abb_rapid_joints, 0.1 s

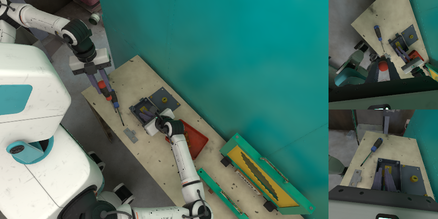R joints 54 39 -73 103 -94 50 -36, 436 8 44, 5 71 -71, 100 -7 0, 10. L joints 102 51 -81 123 -69 87 132, 347 125 243, -2 -26 -97, 84 -53 12, 28. Torso joints 341. Base. Camera 158 -332 1049, 33 26 -91, 69 -72 4
T_ROB_R: MoveAbsJ [53.6,39.5,-72.8,103.1,-93.9,49.9,-35.5], vmax, fine, tool0;
T_ROB_R: g_MoveTo 10.1;
T_ROB_L: MoveAbsJ [101.9,50.8,-81.2,123.2,-68.5,86.7,131.6], vmax, fine, tool0;
T_ROB_L: g_MoveTo 27.6;
Set_torso [340.8];
Set_base [0.0,0.0,0.0];

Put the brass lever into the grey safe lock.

T_ROB_R: MoveAbsJ [53.1,39.4,-73.0,102.6,-94.2,49.4,-36.1], vmax, fine, tool0;
T_ROB_R: g_MoveTo 0.1;
T_ROB_L: g_MoveTo 0.1;
